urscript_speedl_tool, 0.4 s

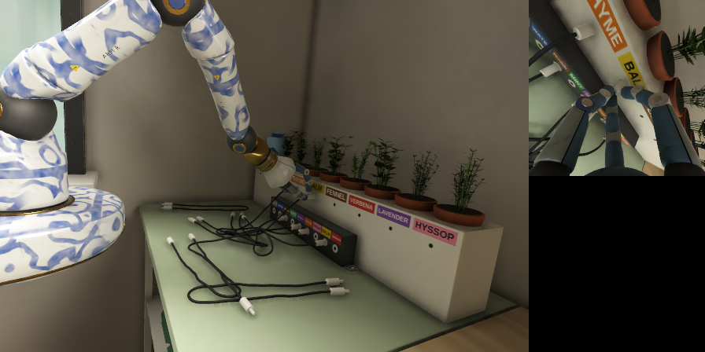R 127 184 833, 71 57 41, 67 -39 -63, 10, tips 0 -14 153, 13 8 146, -8 -6 151. Base. Camera 321, 1 17 99, 100 -8 0

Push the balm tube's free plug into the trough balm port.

speedl(in_tool([-0.008, -0.005, -0.014, 0.00, 0.00, 0.00]), a=5)
rq_move(240)
set_thumb([0.000, 0.000, 0.000])
set_index([0.000, 0.000, 0.000])
set_middle([0.000, 0.000, 0.000])
set_base([0.000, 0.000, 0.002])
